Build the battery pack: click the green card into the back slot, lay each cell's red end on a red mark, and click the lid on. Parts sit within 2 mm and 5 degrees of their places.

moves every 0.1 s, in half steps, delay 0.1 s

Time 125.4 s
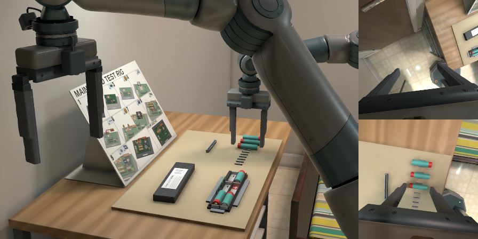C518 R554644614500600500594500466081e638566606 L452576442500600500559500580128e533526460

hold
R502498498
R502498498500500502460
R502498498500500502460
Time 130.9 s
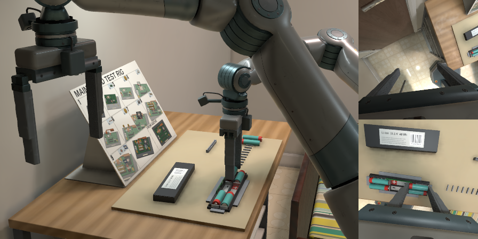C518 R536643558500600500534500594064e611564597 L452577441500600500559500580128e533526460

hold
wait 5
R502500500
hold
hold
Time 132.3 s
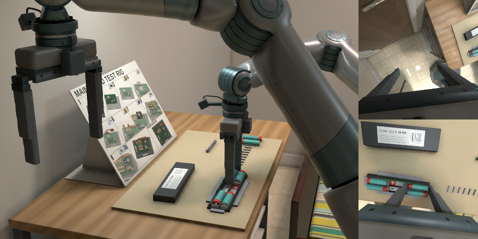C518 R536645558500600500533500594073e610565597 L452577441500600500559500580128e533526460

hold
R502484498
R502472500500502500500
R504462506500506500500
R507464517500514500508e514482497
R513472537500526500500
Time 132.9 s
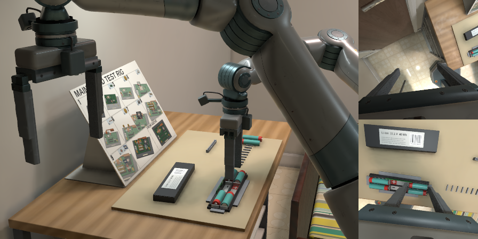C518 R536641558500600500534500594073e611564597 L452577441500600500559500580128e533526460

R519480557500538500500
R524488568500546500500
R526494572500548500500
R526498574500550500500e540502517
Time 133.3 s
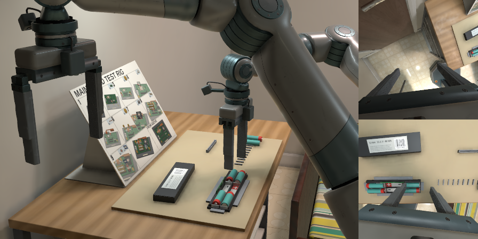C518 R539638566500600500551500586081e617562598 L452577441500600500559500580128e533526460

R524498574502550500500
R524498574502550500500
R524498572500550500500
R524498572500550500500
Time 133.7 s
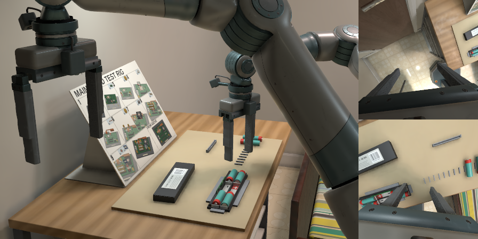C518 R543637579500600500574500567081e624562601 L452577441500600500559500580128e533526460

R524498574500550500500
R524498574502550500500e525502508
R524498574502550500500
R524498572502550500500
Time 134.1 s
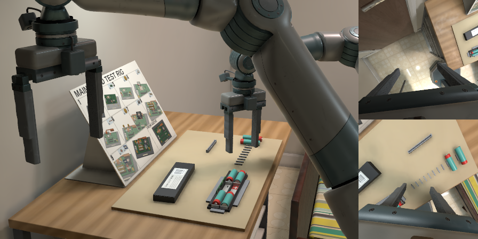C518 R547638591500600499590500543081e631564604 L452577442500600500559500580128e533526460

R524498572500550500500
R524498572500550500500
R524498574500550500500
R524500574502550500500e516504505
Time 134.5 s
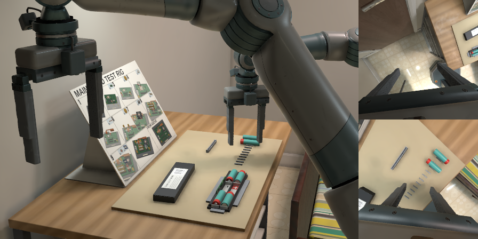C518 R551638604500600499599500515081e636564605 L452576442500600500559500580128e533526460

R524500572502550500500
R524500572502550500500
R524500570500548500500
R519500557500538500500
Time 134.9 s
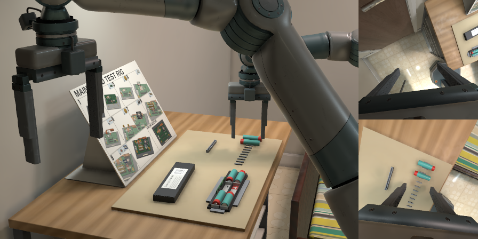C518 R555638616500600499599500485081e639565606 L452577441500600500559500580128e533526460

R513498539502526500500
R508498519502514500500
hold
hold
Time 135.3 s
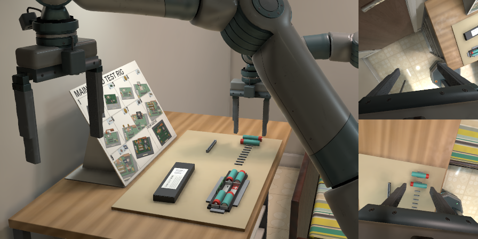C518 R557638625500600499594500467081e641567607 L452576442500600500559500580128e533526460

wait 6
R500496496
hold
hold
hold
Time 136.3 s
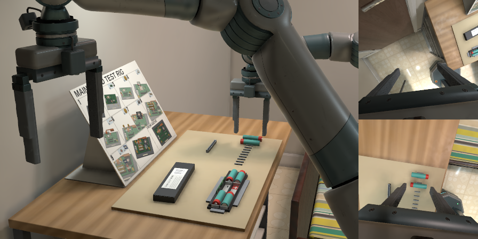C518 R557638625500600500594500467081e641566607 L452576442500600500559500580128e533526460

R500496496
R499498494
R501506494
R501514494
R502524496500502500500
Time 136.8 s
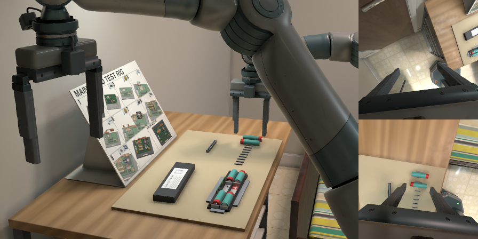C518 R557639624500600500594500467081e641566607 L452576442500600500559500580128e533526460

R502528498
R502526498
R502518498e492504501
R500508498
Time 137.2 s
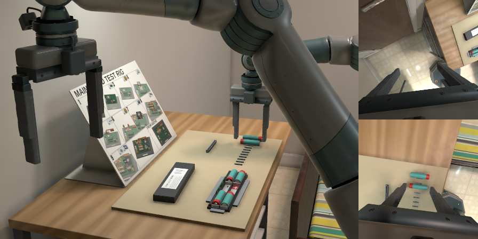C518 R557644624500600500594500466081e641569608 L452576442500600500559500580128e533526460

hold
hold
hold
R502498498500500500460
R502498498500500500460
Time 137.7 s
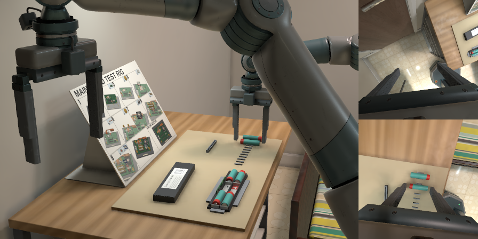C518 R557644624500600500594500466081e641568608 L452576442500600500559500580128e533526460

R502498498500500500460
R500498498500500500490
R500498498500500500490
R500498498502500500490
hold
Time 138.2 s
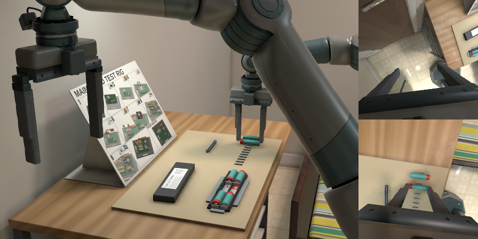C518 R557644624500600499594500466064e641568608 L452576442500600500559500580128e533526460

hold
hold
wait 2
R502482498
R502468496500498500500
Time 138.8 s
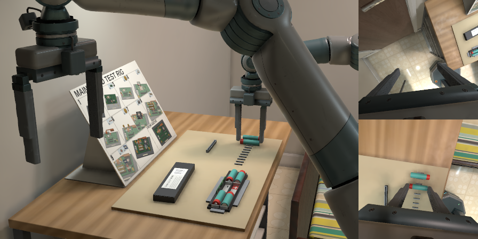C518 R557644624500600500594500466064e640568608 L452576442500600500559500580128e533526460

R497458488500494500500
R492460475500488500500
R484468451500474500500
R478478428500462500500
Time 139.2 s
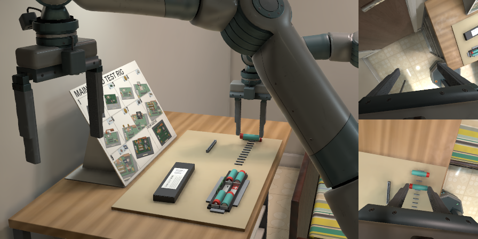C518 R556638622500600500595500470064e640566607 L452576442500600500559500580128e533526460

R472486412500454500500e471484488
R470492406500452500500
R468496406498450500500
R468496406498450500500
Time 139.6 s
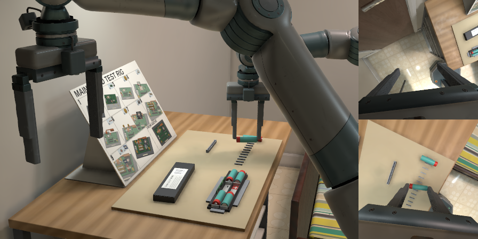C518 R552636608500600501600500496064e637563605 L452576441500600500559500580128e533526460

R470498406498450500500
R470498406500450500500e457490486
R470498406500450500500e452490484
R470498406500450500500e450490482
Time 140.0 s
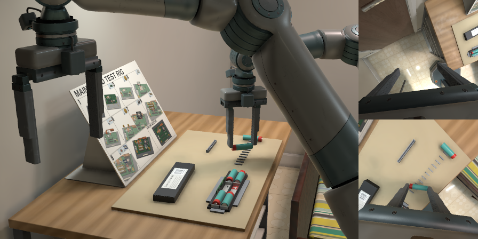C518 R546636593500600500597500525064e631562603 L452576442500600500559500580128e533526460

R470498406498450500500e448494480
R470498406498450500500
R468498406498450500500
R470498406500450500500
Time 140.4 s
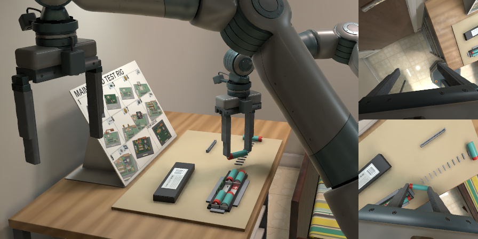C518 R541636577500600500585500552064e623560600 L452577442500600500559500580128e533526460

R470498406500450500500
R470498408500450500500e439496471
R470500408500450500500e439496469
R470500408498450500500e439498467
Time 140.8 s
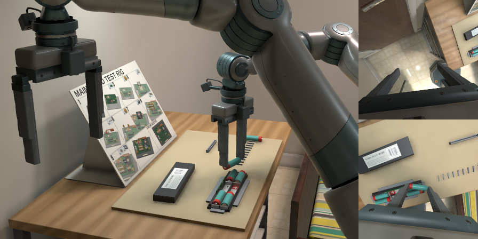C518 R535636562501600500566499575064e614560596 L452577441500600500559500580128e533526460

R470502406498450500500
R470502410498452502500
R476500428500462502500
R484500449500474502500
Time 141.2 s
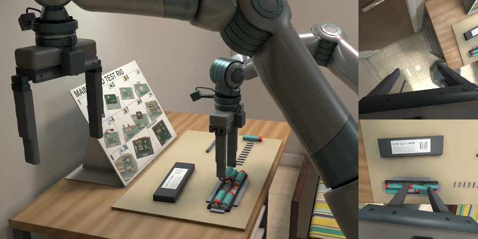C518 R530637547500600500542500591064e603559590 L452577441500600500559500580128e533526460

R492498473500486500500
hold
hold
hold
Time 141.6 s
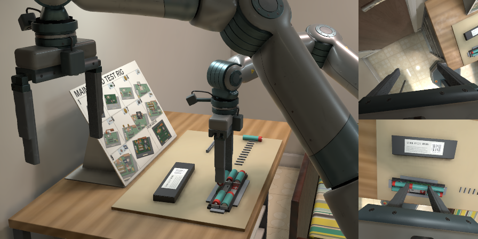C518 R528637542500600500534500594064e599560587 L452577441500600500559500580128e533526460

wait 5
R504500502
hold
hold
hold
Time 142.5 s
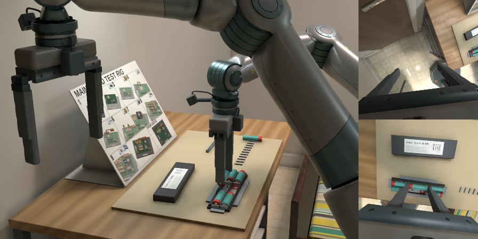C518 R528637542500600500534500594064e599560588 L452577441500600500559500580128e533526460

hold
R506502498
R510506497
R512514497
R510518497
R508520497
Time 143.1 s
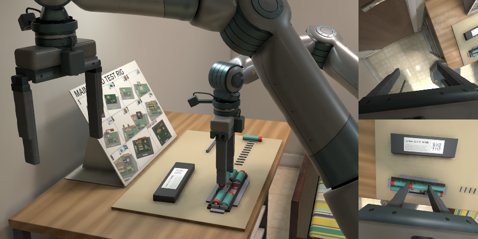C518 R529638542500600500534500594064e599560588 L452577441500600500559500580128e533526460

R504518500
R502514500
R502508500e498502500
hold
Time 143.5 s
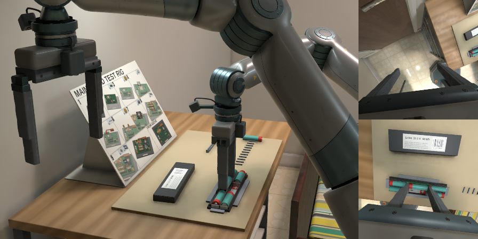C518 R530642542500600500534500594064e599562589 L452577441500600500559500580128e533526460

R502500500
hold
hold
R502498500500500500510
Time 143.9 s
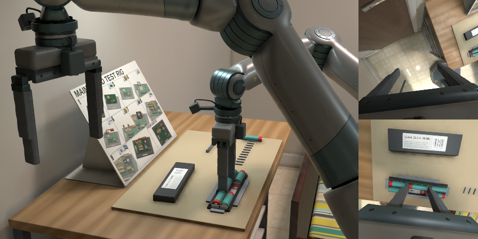C518 R530643542500600500534500594064e599562589 L452577441500600500559500580128e533526460

R502498500500500500509
hold
hold
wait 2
R502488500
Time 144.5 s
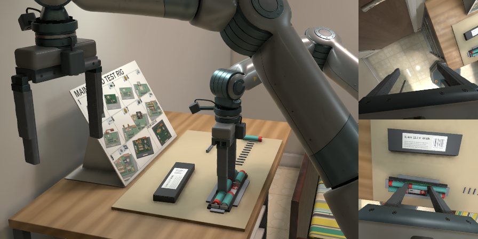C518 R530643542500600500534500594073e599562589 L452577441500600500559500580128e533526460

R502480502
R505472510500504502500
R510474523500512502508
R518478551500526500500
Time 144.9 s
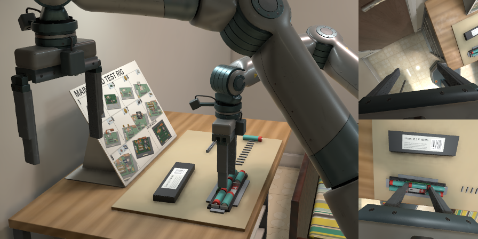C518 R530640543500600500535500594073e600561589 L452577441500600500559500580128e533526460

R529486578500538500500e553496530
R534492595500546500500
R537494601500548500500
R537496601500550500500
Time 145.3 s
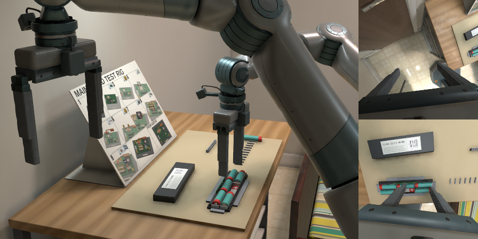C518 R534637555500600500555500584081e608560593 L452577441500600500559500580128e533526460

R535498601500550500500e561508531
R535500601500550500500
R535498601502550500500
R537498601502550500500
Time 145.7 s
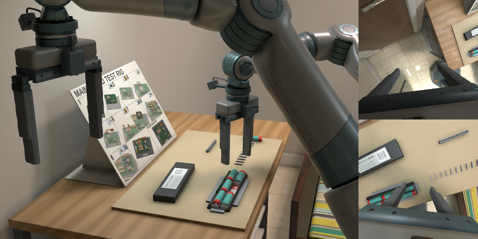C518 R540637573500600499576501565081e620561599 L452577441500600500559500580128e533526460

R537498599502550500500e550508520
R537498601500550500500e548510518
R535498601500550500500e544510516
R535498601502550500500e539512515
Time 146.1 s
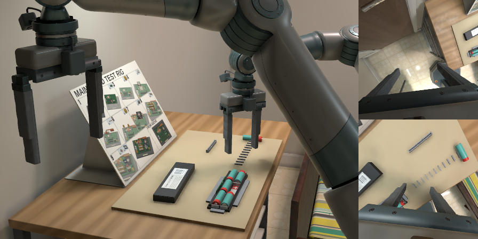C518 R546637590500600499592500539081e629562603 L452577441500600500559500580128e533526460

R535498599502550500500e535512513
R535498599502550500500e531514513
R535498599502550500500e527514512
R537500601502550500500e523514510
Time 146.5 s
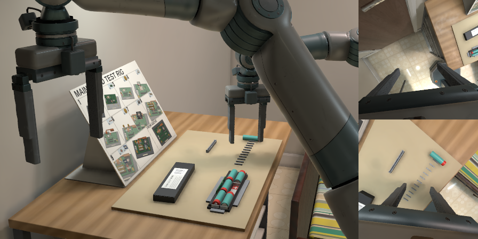C518 R552637607500600500599500511081e637564605 L452576441500600500559500580128e533526460

R537500601502550500500e519514508
R537500601500550500500e515514509
R532498596500548500500
R529500578502538500500
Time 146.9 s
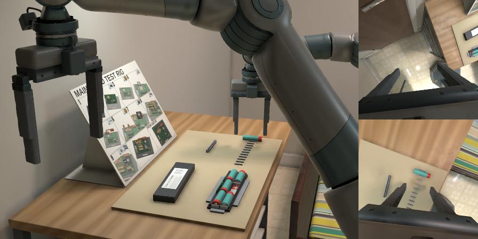C518 R558638624500600499598500481081e641567607 L452576442500600500559500580128e533526460

R521500554502526500500
R510498527502514500500
R505498510
hold
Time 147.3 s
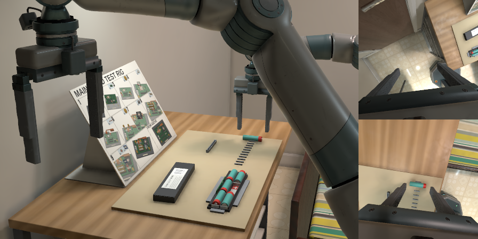C518 R561638634500600500594500467081e643568608 L452576442500600500559500580128e533526460

hold
R500496498
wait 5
R500498496
R499496494
hold
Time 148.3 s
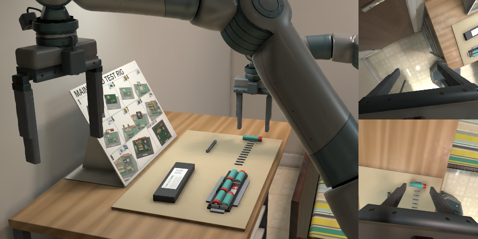C518 R561638634500600500594500466081e643568608 L452576442500600500559500580128e533526460

R500496496
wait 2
R500502498
R500508498
R500518498
